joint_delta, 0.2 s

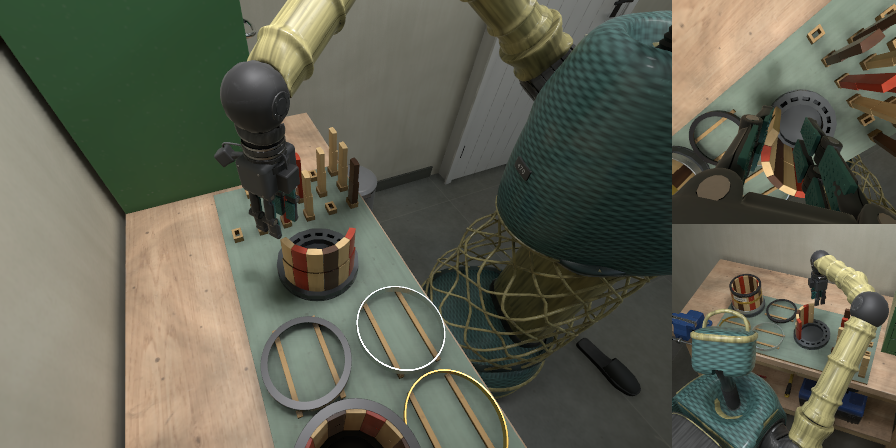R joints 130 1 50 82 140 67 91, 761 157 208, 1 0 -100, -59 -81 0, 37. Torso joints 591. Base. Camera 691 562 653, -6 -65 -76, -100 8 1

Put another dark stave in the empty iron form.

R478530532497456528291500 B500500500
